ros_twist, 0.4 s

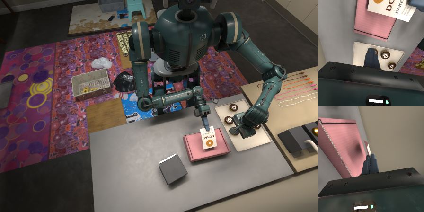R 436 75 152, 95 8 -32, 32 2 95, 0. L 482 207 170, -1 1 -100, -99 -12 0, 0. Base. Camera 688 -209 946, -48 5 -88, 14 99 -2

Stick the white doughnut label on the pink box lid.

right_twist: {linear: {x: 0.005, y: 0.002, z: -0.073}, angular: {x: 0.00, y: 0.00, z: 0.00}}
right_gripper: {position: 0.000}
left_twist: {linear: {x: 0.006, y: -0.017, z: -0.006}, angular: {x: 0.00, y: 0.00, z: 0.00}}
left_gripper: {position: 0.000}
cmd_vel: {linear: {x: 0.000, y: 0.000}, angular: {z: 0.000}}
